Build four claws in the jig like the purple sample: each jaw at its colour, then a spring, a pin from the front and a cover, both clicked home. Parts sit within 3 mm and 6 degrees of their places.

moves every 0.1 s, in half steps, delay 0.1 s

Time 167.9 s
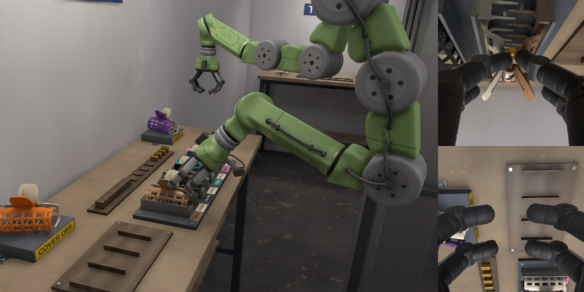C521 R490580599500600500597500474026t518479631i518521631m482520630r482480630e544534547 L480603449437577512480499402002t520510646i518492646m482460647r482541647e582570398

Lt494497498i500493503
Lt502506503i500491503
Lt506511504i500485501
Lt506510503i500488500
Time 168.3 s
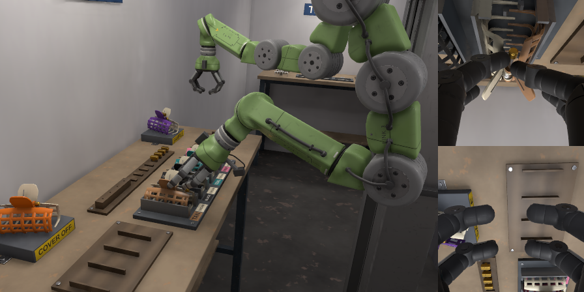C521 R490580599500600500597500474026t518479631i518521631m482520630r482480630e544534547 L480603448437576512480499402001t512508644i518491647m482460647r482541647e582570398

Lt504506501i500489499
hold
Li500501500
Li500503500
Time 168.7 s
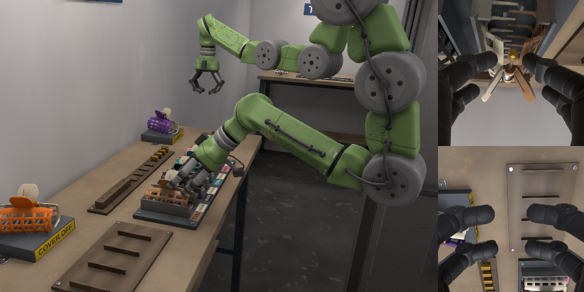C521 R490580599500600500597500474026t518479631i518521631m482520630r482480630e544534547 L480603449437577512480499402023t518518647i518479646m482460647r482541647e582570398

hold
hold
hold
Rt500499500m500501501r500499501
Rt500491507i500508507m500509508r500491508
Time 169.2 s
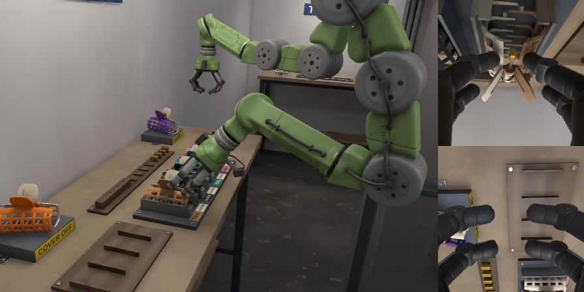C521 R490580599500600500597500474026t518479631i518521631m482520630r482480630e544534547 L480603449437576512480499402020t519518647i518482647m482460647r482541647e582570398

Rt500474516i500526516m500527517r500473517
Rt500459516i500540516m500540516r500460516
Rt500462509i500543508m500543508r500457508
Rt500472500i500529500m500529500r500471500
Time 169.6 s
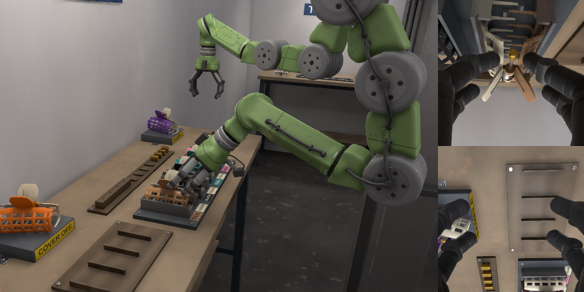C521 R490580599500600500597500474090t518446648i518552648m482553648r482447648e544534547 L480603449437576512480499402020t519518647i518482647m482460647r482541647e582570398

hold
Ri500505499
hold
R500500492t500508500i500496500m500496500r500503500 L505494497
